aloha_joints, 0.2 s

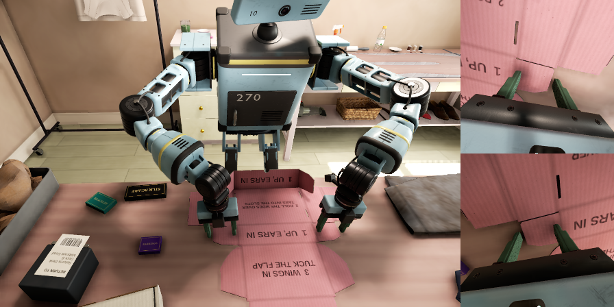R joints 106 33 -98 84 -93 71 -129, 558 -170 16, 1 10 -100, 0 100 10, 65. L joints 117 29 -117 83 -80 60 -129, 557 169 16, 0 -10 -100, -1 100 -10, 64. Torso joints 421. Base. Camera 1044 -178 687, -79 5 -61, 5 100 1
[2.049, 0.505, -2.043, 1.444, -1.400, 1.055, -2.259, 0.59, 1.845, 0.571, -1.716, 1.458, -1.630, 1.243, -2.250, 0.59, 0.421, 0.000, 0.000, 0.000]

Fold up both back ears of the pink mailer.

[2.042, 0.505, -2.038, 1.441, -1.396, 1.048, -2.268, 0.58, 1.841, 0.569, -1.712, 1.455, -1.627, 1.234, -2.256, 0.58, 0.421, 0.000, 0.000, 0.000]
